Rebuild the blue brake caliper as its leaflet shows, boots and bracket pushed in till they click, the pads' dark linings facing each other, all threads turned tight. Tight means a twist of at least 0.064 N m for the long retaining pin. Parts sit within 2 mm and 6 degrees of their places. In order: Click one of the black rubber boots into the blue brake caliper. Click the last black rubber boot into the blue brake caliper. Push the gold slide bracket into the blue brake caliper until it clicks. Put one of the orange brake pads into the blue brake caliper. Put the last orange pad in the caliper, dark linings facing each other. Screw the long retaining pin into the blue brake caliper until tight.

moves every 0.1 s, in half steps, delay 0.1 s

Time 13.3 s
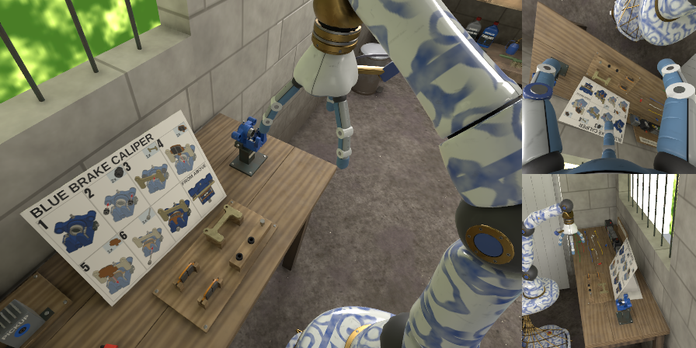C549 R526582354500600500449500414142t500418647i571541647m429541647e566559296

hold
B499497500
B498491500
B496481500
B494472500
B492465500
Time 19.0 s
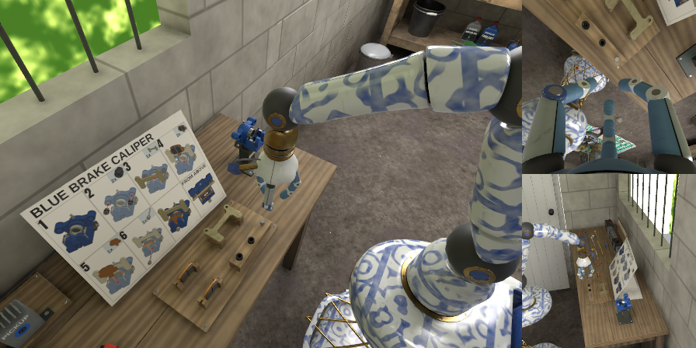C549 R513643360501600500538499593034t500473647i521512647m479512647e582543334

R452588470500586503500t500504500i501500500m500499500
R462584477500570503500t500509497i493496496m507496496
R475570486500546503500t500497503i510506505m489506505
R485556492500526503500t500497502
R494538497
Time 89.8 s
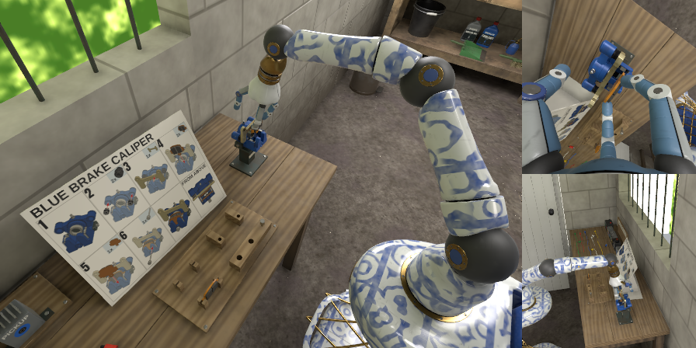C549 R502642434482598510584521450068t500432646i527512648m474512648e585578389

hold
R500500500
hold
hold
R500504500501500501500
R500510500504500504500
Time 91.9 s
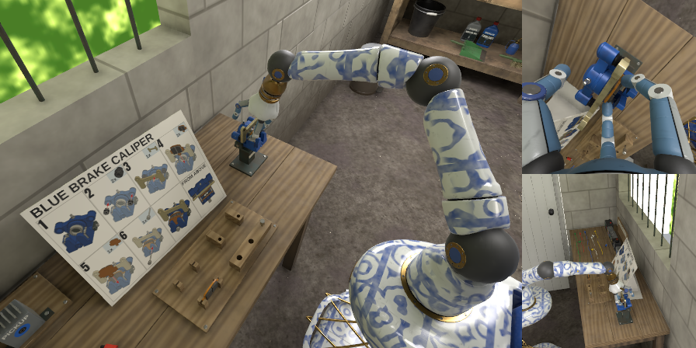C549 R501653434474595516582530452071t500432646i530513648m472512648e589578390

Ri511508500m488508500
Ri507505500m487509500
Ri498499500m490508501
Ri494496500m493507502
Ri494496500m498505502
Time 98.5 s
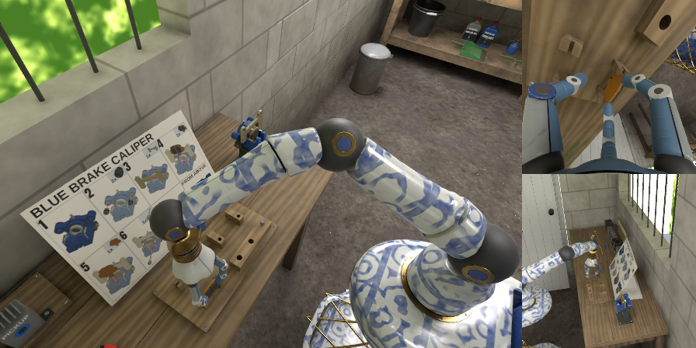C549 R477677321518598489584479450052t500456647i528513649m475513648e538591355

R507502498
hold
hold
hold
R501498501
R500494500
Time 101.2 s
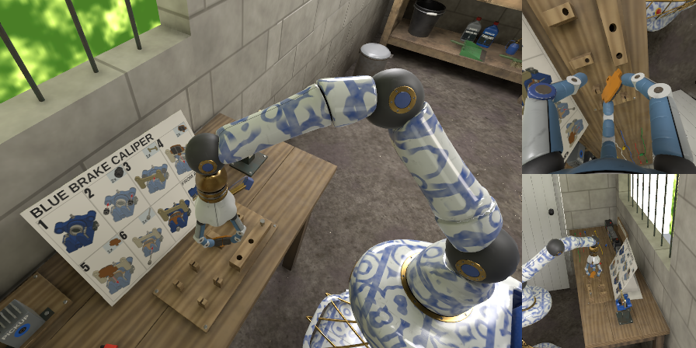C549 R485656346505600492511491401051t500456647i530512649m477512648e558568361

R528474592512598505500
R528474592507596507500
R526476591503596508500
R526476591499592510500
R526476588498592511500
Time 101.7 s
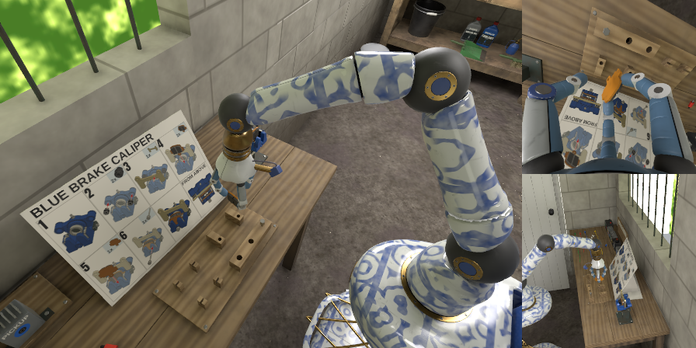C549 R492650371496600499428496431051t500456647i530512649m477512648e570558359

R526476588498592514500
R526478588498590514500
R526476588496590513500
R526478588498584511500e517496508
R526480588499572510500
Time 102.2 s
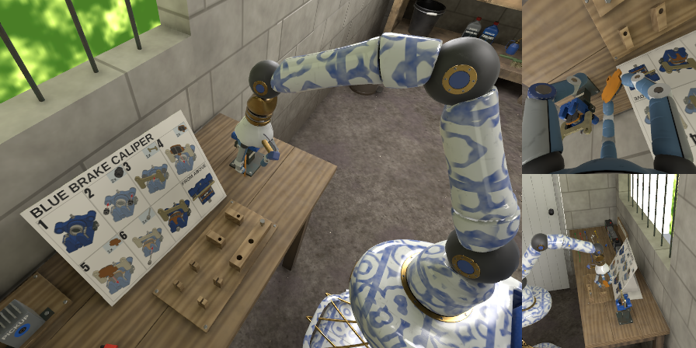C549 R498643395485599505402485509051t500456647i530512649m477512648e577554359

R523484588500552508500
R522488587500534506500
R520492585500518503500
R520496582
R515502567
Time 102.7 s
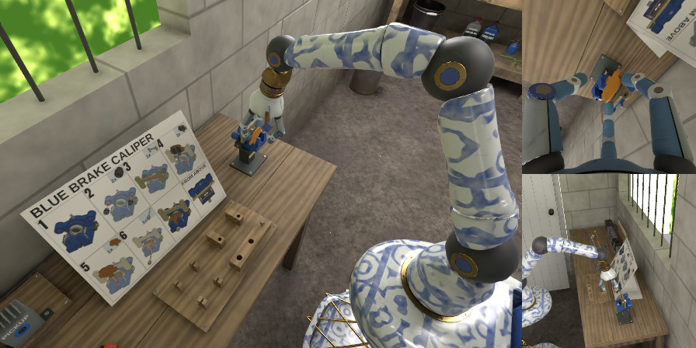C549 R504640419482598511416479550051t500456647i530512649m477512648e578557365

R510506549
R502508528
R499508513
R499504504
hold
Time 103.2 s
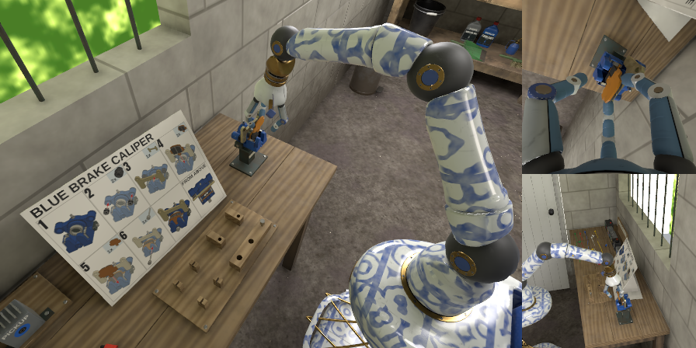C549 R506641431482598511416479550051t500456647i530512649m477512648e577562371

hold
hold
R500504500497500500500
R500510503494502497500
R500518506491502498500
R497522506491502498500
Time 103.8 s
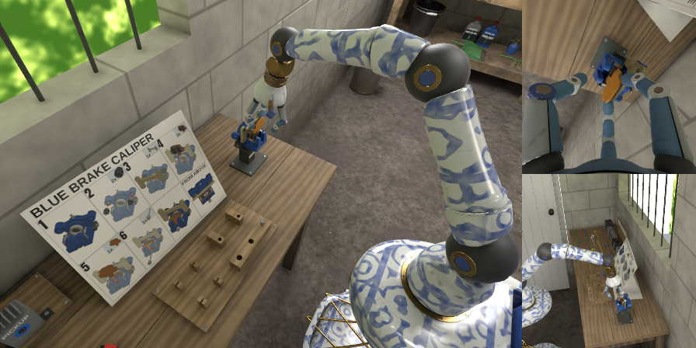C549 R507643431483598509416481551051t500456647i530512649m477512648e577564372

R499524504494502497500
R501522501
R501520499
R501518499500500500500
R500518500
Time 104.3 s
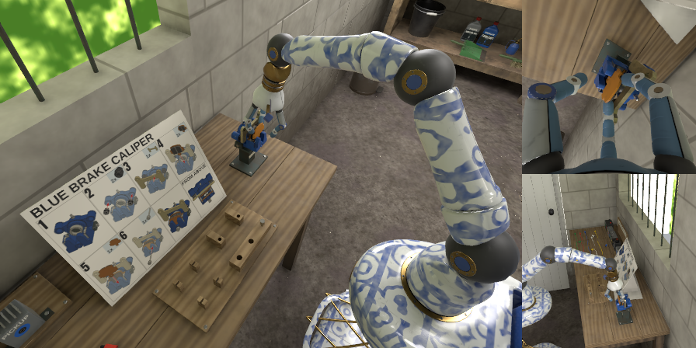C549 R506649432485599505416484553051t500456647i530512649m477512648e575568375

R500518500
R500518500
R500516500
R500512500
R500510500
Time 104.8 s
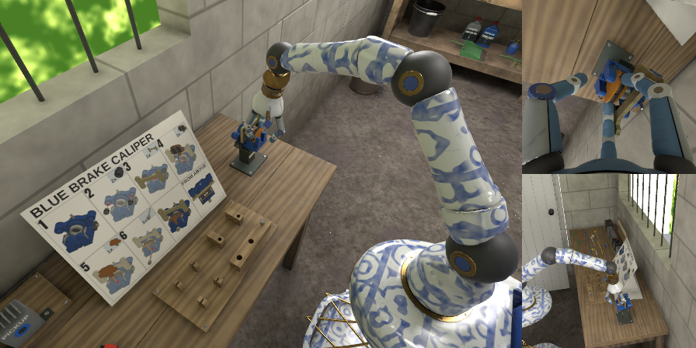C549 R506654432485599505416484553051t500456647i530511649m477512648e574569376

R500506500
hold
hold
Ri508505500m490506500
Ri511506500m491505499
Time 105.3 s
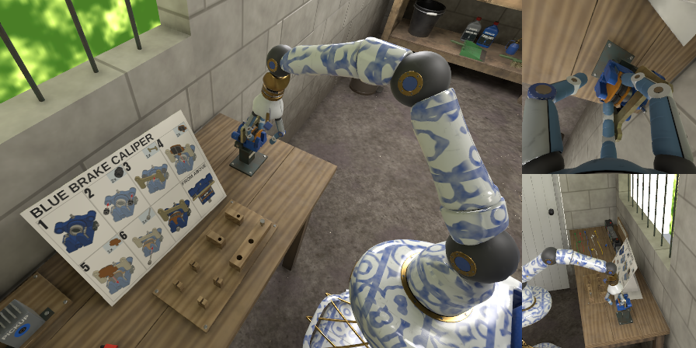C549 R507655432485599505416484553052t500456647i530512649m477512647e574569377

Ri511507500
Ri511507499m490506499
Ri507507500m489508500
Ri503506501m487510501
hold
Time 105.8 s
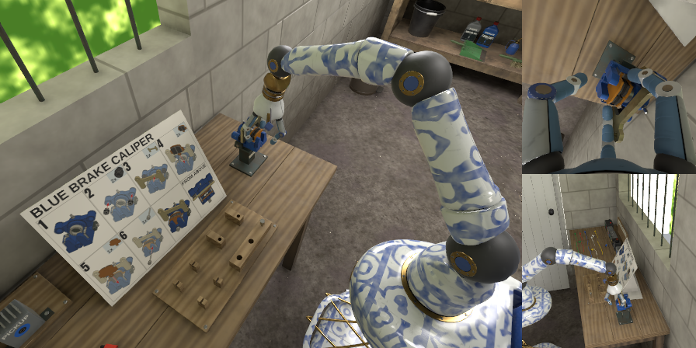C549 R507655431485599505416485553068t500456647i540516649m465517646e574569377

hold
Ri492497500m505501501
Ri488495499m510501501
Ri486494499m513502501
Ri491497499m514504500
Ri499500500m510507500
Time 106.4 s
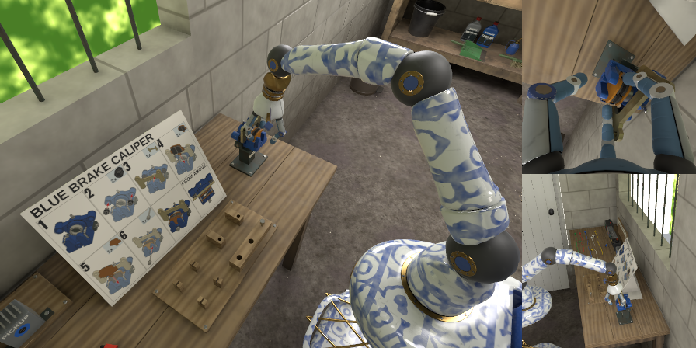C549 R507655432485599505417484553059t500456647i531512649m468516648e574569377

Rt500502500i492501498m505499499
R497496500t500507500m508496498
R499490499t500512500
R503476500t500512500m503499499
R505462497t500512500
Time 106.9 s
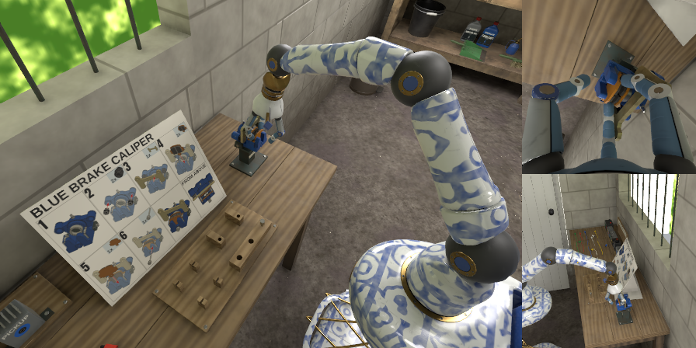C549 R507654432485599505416484553048t500463647i528512648m474514648e574569376

R509452492499498499500t500501499i491498497m507497497
R512444489499494499500t500508497i481491493m518490493
R512452478500478497500t500517492i474485486m526485486
R509466465501460496500t500502501i502502502m498501502
R504488450504438493500t500496503i510506505m490506505
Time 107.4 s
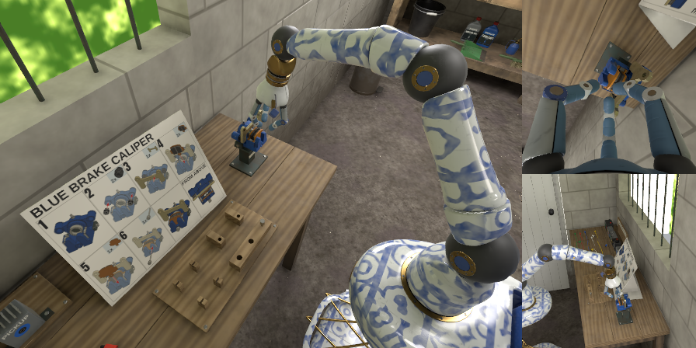C549 R509642429485599504413485546011t500480643i509505641m491505641e577564373

R501508439505420491500t500494504i513508506m487508506
R501520433504410490500
R500524431502406489500
R499526429504404487500e504496498
R497526428505404488500
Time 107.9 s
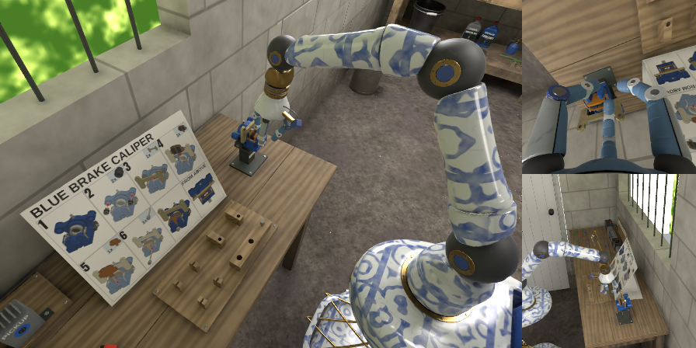C549 R510644413492600499403492476030t500476646i520511646m480511646e580559369

R499526429502406491500
R499526429503406494500
R500526431501404496500
R502526429500404497500
R500526428501404499500
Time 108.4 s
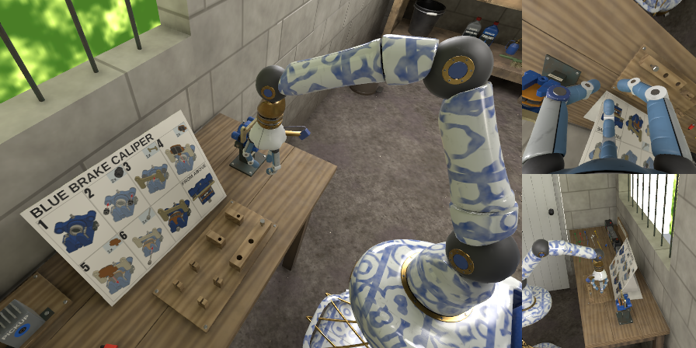C549 R510651393500600500459500409030t500477646i520511647m480511646e581558368

R499524429500404500500
R499524429499404499500e506506511
R502526432499406499500
R501532439500418500500
R500536449499432501500
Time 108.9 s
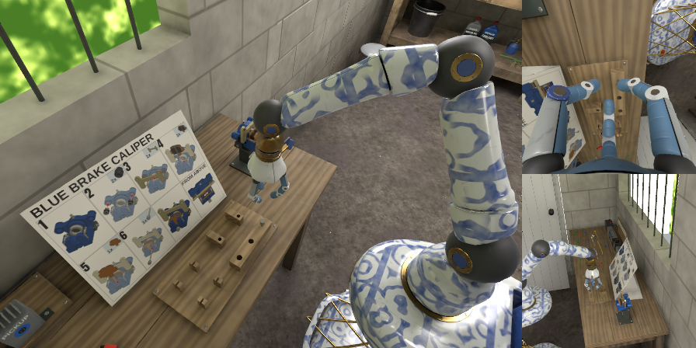C549 R510658374501600501546500411030t500477646i520511647m480511646e582558369

R498540466497454500500
R499542483500476500500
R501534493500490500500
R501522496
R501512501
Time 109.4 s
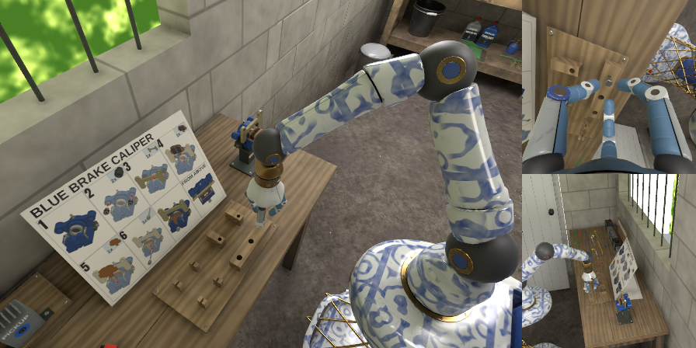C549 R510668366500600501575500434030t500477646i520511647m480511646e579562372

hold
hold
R499502499500512500500
R499506499500524500500
R499512499500538500500
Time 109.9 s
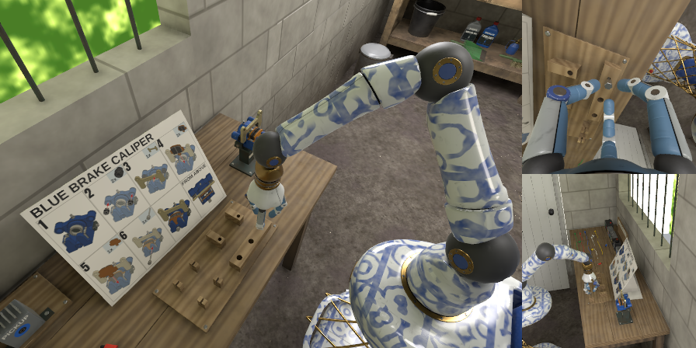C549 R510670366500600500573500432030t500477646i520511647m480511646e578563372

R500516497500544500500
R500518497500536500500
R500518500500522500500
R500516500
R500512500
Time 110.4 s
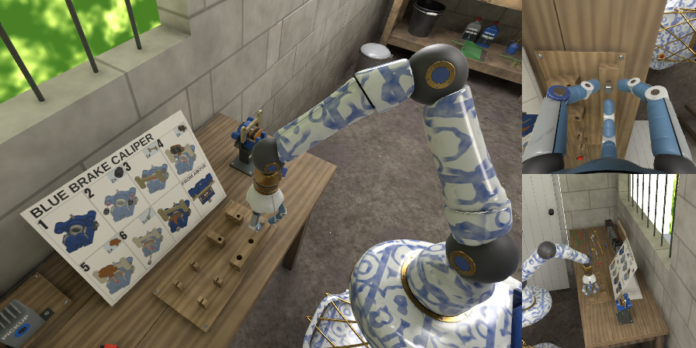C549 R510674366500600500549500413030t500477646i520511647m480511646e575563370

R500506500500500500500
R500502500
hold
hold
Rt500505500i496498500m504498500
hold
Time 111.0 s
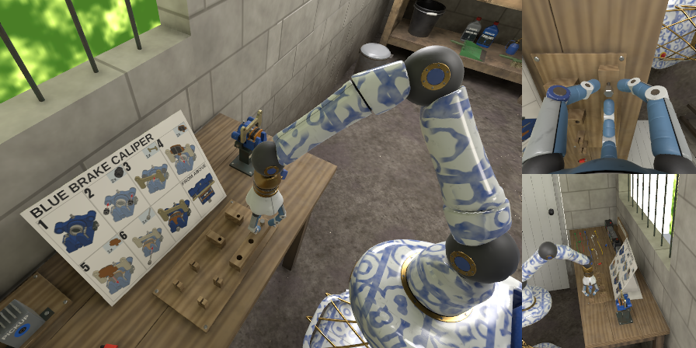C549 R510676366500600500548500412030t500477646i520511647m480511646e574563371

Rt500505500i496498500
Rt500505500i496498500m504498500
Rt500504500i496498500
Rt500505500i496497500m504498500
Rt500505500i495497500m504498500
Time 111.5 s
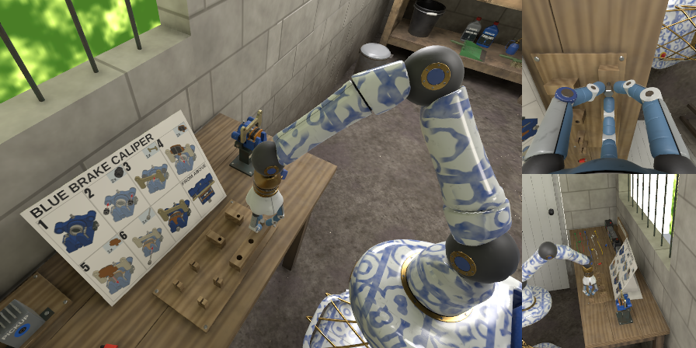C549 R510676366500600500548500412016t500485646i514508647m486508646e574563370

Rt500505500i495497500m504498500
Rt500499500i500500499m504498500
Ri500500499m502499500
Rt500507497i491494495m506496496
Rt500513494i484491492m512493492
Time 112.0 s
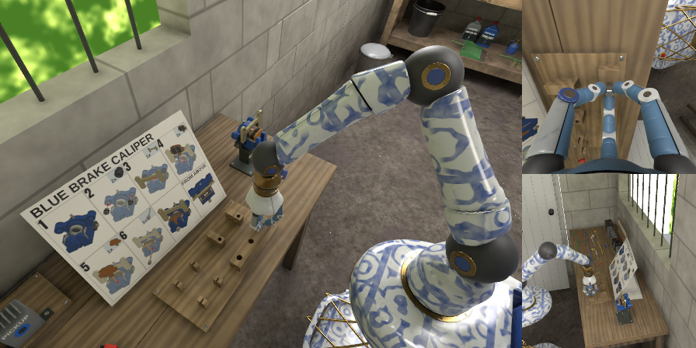C549 R510676366500600500548500412011t500486647i513507647m489507647e574563370

Ri484491491m513493492e498494490
Re490484472
Re484478458
Re482478454
Re483482456
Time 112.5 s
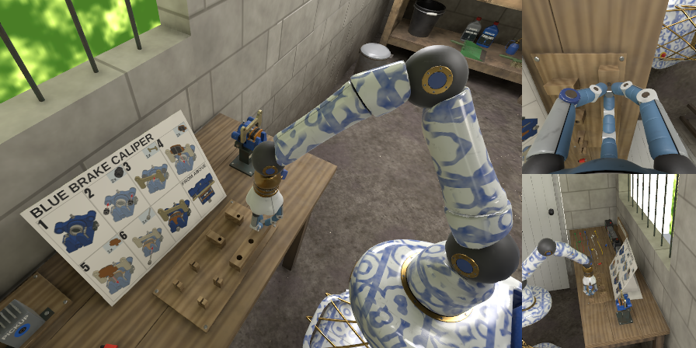C549 R510676366500600500548500412008t500488646i511506647m490506646e572561365

R500494500
R500488500
R500480500
R500470500
R500456500
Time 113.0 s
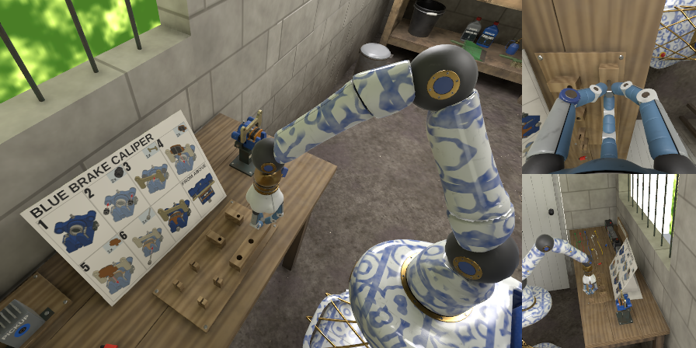C549 R510673366500600500548500412008t500488646i511506647m490506646e571558359

R500444500
R499444513507494507500
R499450531515484516500t500512494i484491491
R500466551524474524500t500511495i485491492
R501482571533468532500
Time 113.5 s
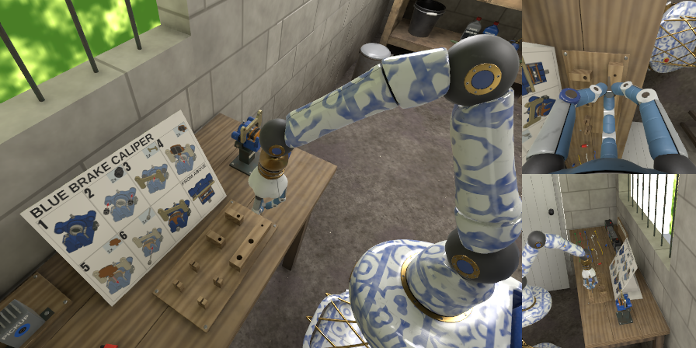C549 R509660371492599508555511417007t500489646i510507647m490506646e579551354

R500492581540464536500t500513494i483490490m514492492
R500496584542460537500t500514492i482489487m516491490
R501498565533468532500t500515491i480488486m518490488
R505502539521482521500
R507504522515490516500
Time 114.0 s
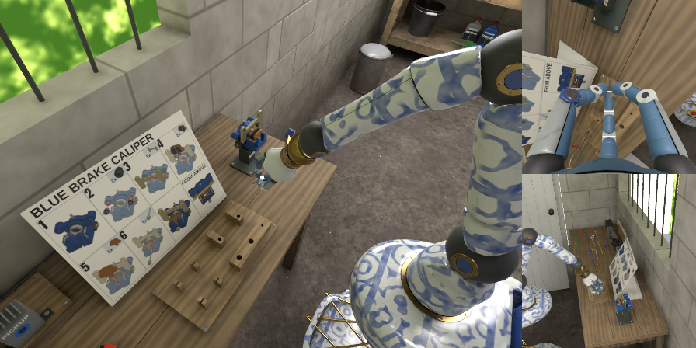C549 R509658390458586530566552446007t500489646i510507647m490506646e586546348

R507502519512490513500m518491489e454498440
R504496522514490515500
R504496528514492515500t499511494i484490490m513493492
R512504532518494522500i485490490
R529514545528494538500t499511495i486491491m512494493e423540499
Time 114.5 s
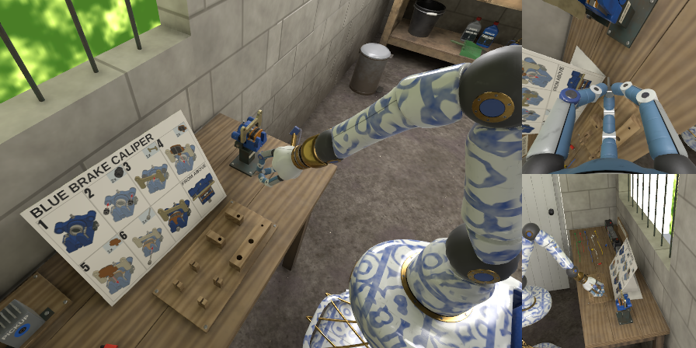C549 R509658396443575534562566458007t500489646i510507647m490506646e577546336

R543518557537494552500t499512494i484490490m514493492
R553518561540498560500t499514493i482489488m516492491
R556522558537502560500t499515492i480488486m518491489
R551524551534502558500t499515492
R538522545528500549500t499515492
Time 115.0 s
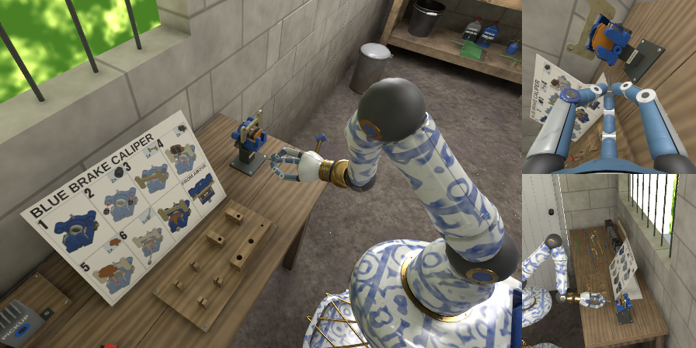C549 R520661411417527550523596486007t500489646i510507647m490506646e553567350

R520518537520500537500t499515492
R504512528511500523500
R494506516505500512500t499511494i485490490m512494493
R492502509t499510495i485490491
Rt499511495
